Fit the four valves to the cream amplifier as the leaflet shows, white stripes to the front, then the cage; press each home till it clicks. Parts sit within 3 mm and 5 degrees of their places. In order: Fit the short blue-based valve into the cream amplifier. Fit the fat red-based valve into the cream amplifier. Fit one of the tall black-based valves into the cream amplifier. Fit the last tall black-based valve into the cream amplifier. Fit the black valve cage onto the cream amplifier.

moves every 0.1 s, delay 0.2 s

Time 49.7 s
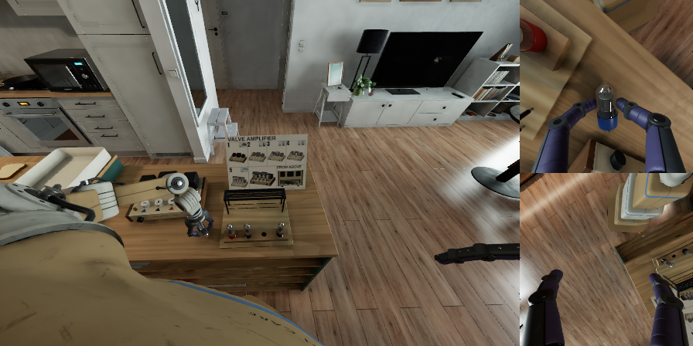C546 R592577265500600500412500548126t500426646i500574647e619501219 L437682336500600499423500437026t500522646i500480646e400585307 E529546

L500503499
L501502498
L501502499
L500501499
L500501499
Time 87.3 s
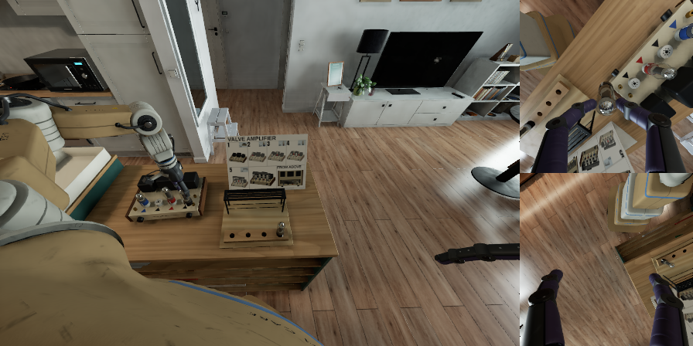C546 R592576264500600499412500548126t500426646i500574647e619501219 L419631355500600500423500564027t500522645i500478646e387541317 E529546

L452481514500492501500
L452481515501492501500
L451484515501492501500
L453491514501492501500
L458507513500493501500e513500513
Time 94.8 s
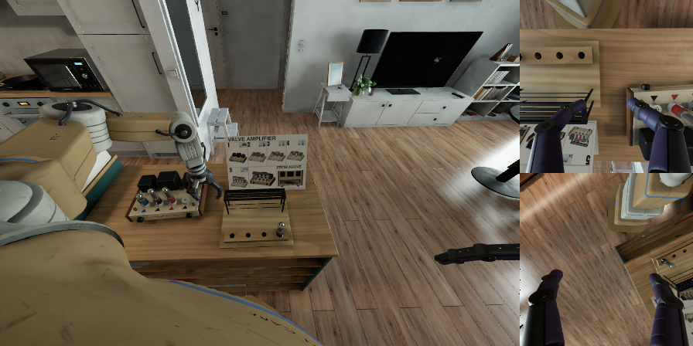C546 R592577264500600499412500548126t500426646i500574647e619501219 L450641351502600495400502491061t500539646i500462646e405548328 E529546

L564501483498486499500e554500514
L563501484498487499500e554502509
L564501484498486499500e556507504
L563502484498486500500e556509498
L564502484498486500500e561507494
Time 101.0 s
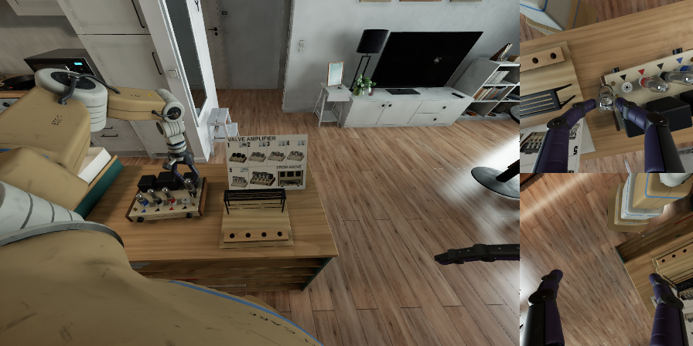C546 R592577264500600500412500548126t500426646i500574647e619501219 L423632367498599486401501517026t500521647i500479647e409536331 E529546

L476528506e513533505
L490525501
L499515499
hold
Li500509498
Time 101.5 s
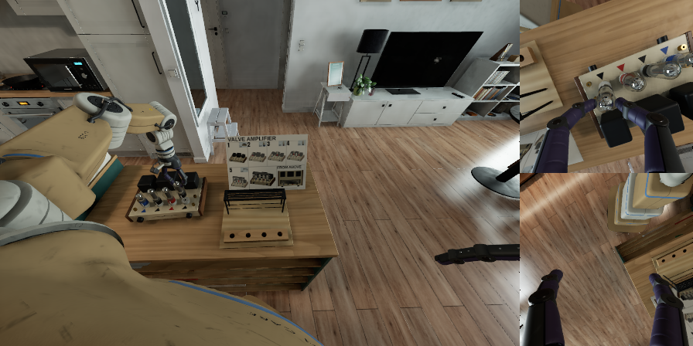C546 R592577264500600500412500548126t500426646i500574647e619501218 L409644372497599486403500524026t500521647i500479647e414547332 E529546

Lt500495498i500507498
hold
hold
hold
L503497497
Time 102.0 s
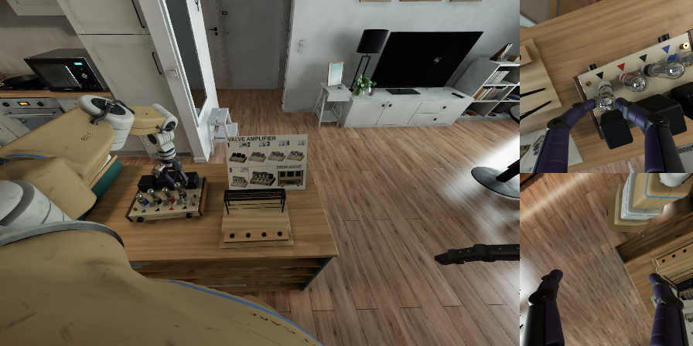C546 R592577264500600500412500548126t500426646i500574647e619501219 L409645372496599487403500524027t500521646i500478647e414549332 E529546

hold
hold
hold
L500500497t500492497i500512496
L500501497500501500500t500491497i500513496
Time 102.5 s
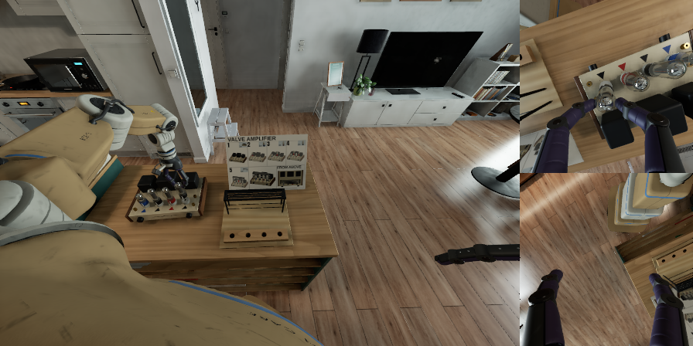C546 R592577264500600499412500548126t500426646i500574647e619501219 L410645372496599487403500524027t500521646i500478647e414548332 E529546

L501501497
L501500498i500514496
hold
hold
hold
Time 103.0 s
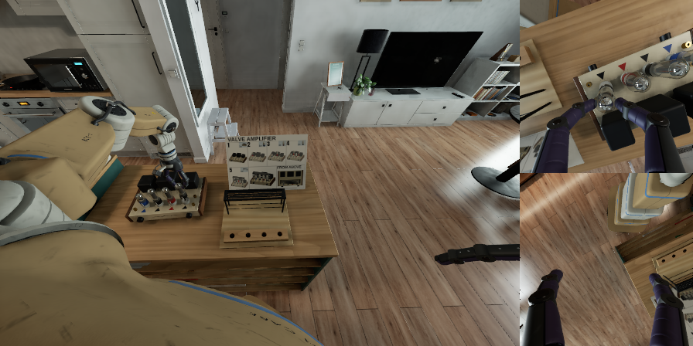C546 R592577264500600499412500548126t500426646i500574647e619501219 L410646372496599487403500524026t500521646i500479647e414549332 E529546

hold
hold
L500498496
hold
hold
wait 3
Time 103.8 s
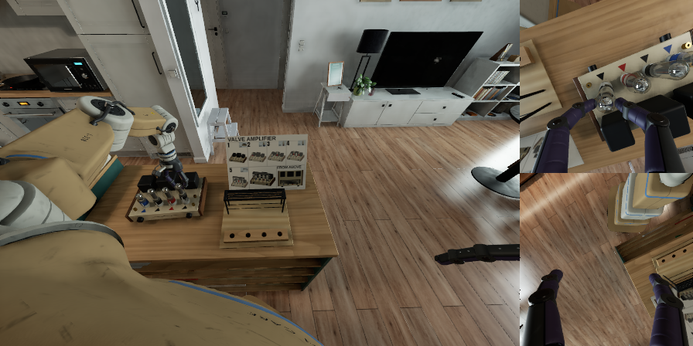C546 R592577264500600499412500548126t500426646i500574647e619501219 L410646372496599487403500524026t500521646i500479647e414549332 E529546

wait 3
L501498498500499500500
L501499498
L501501497499499499500
L501503497
L501504497
L501503497
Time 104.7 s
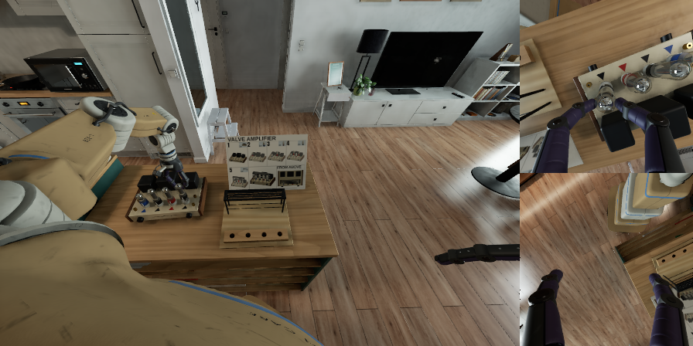C546 R592577264500600500412500548126t500426646i500574647e619501219 L410647372497599486403500523026t500521646i500479647e415550332 E529546

L500503498
L500503498
L501504498
L501504497
L501503497
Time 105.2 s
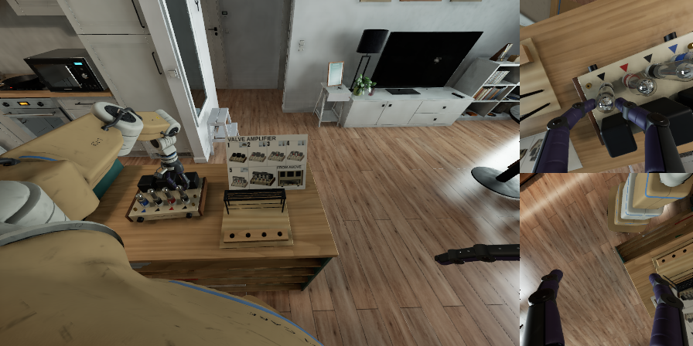C546 R592577264500600500412500548126t500426646i500574647e619501219 L410650372497599486403501523026t500521646i500479647e417553333 E529546

L500503498
L500503498t500490497i500515495
Lt500489497i500517494
Lt500487496i500520493
Lt500485495i500522492
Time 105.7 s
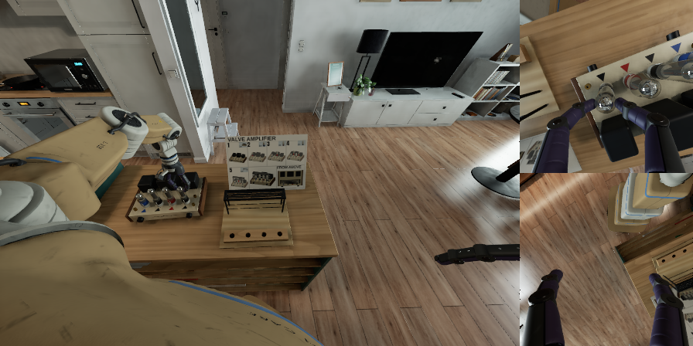C546 R592577264500600500412500548126t500426646i500574647e619501219 L410652372497599486403501523025t500520646i500479647e419555333 E529546

Lt500484494i500524490
Lt500482493i500526489
L501498497
L501496497
hold
Lt500485495i500523491
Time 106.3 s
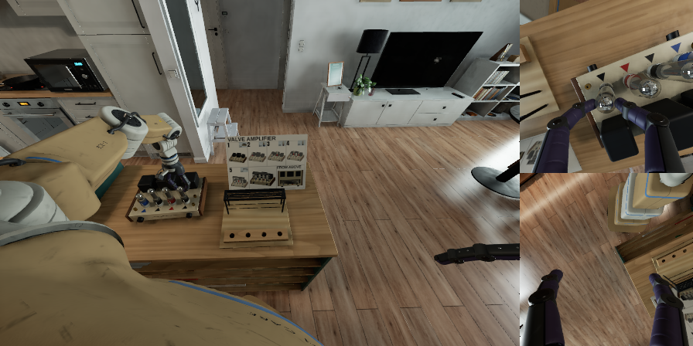C546 R592577265500600499412500548126t500426646i500574647e619501219 L410651372497599486403501523025t500520646i500479646e419555333 E529546

L501496498t500490497i500516495
Lt500492498i500513496
Lt500490497i500514495
Lt500488496i500516494
Lt500494498i500509497
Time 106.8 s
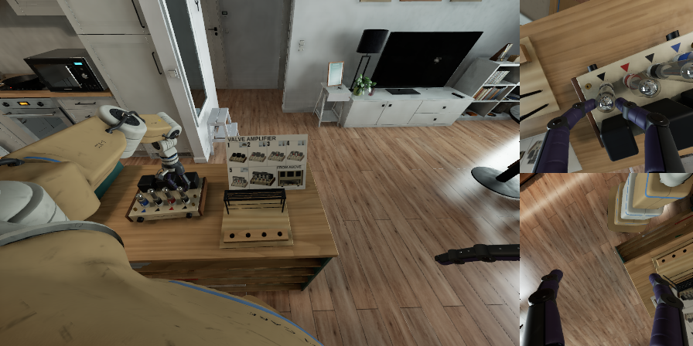C546 R592577264500600500412500548126t500426646i500574647e619501219 L410651372497599486403501523025t500521646i500479647e418554333 E529546

L500498497t500499500i500501500
L501499497t500502500i500498500
Lt500504500i500496500
Lt500510500i500492500
L500497497t500522499i500481500
L500488497t500527499i500473499
L501474498i500479499
L510465497500504500500t500509500
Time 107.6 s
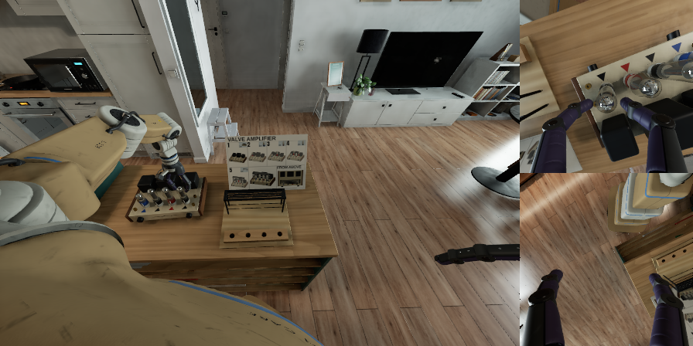C546 R592577264500600499412500548126t500426646i500574647e619501219 L410651372497599486403501523048t500533647i500469647e418554333 E529546

L527466495501512499500
L544474494501519497500
L555487495502524496500
L561496495502527496500
L563499495502528496500
